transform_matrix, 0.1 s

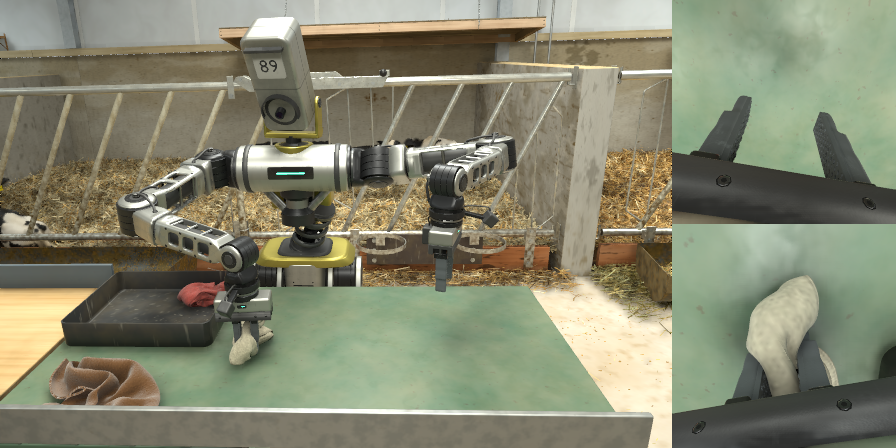R 459 -46 835, 0 0 -100, 12 -99 0, 20. L 388 361 963, 0 0 -100, 96 -29 0, 57. Base. Camera 1371 238 1406, -95 -9 -31, -9 100 -3
right matrix: 0.993 0.115 0.002 0.459 0.115 -0.993 0.000 -0.046 0.002 0.000 -1.000 0.835; gripper: 0.020
left matrix: 0.294 0.956 -0.004 0.388 0.956 -0.294 0.001 0.361 0.000 -0.004 -1.000 0.963; gripper: 0.057
base: 0.000 0.000 0.000

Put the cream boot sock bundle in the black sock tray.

right matrix: 0.993 0.115 0.001 0.459 0.115 -0.993 0.001 -0.046 0.002 -0.001 -1.000 0.835; gripper: 0.013
left matrix: 0.294 0.956 -0.004 0.388 0.956 -0.294 0.001 0.361 0.000 -0.005 -1.000 0.963
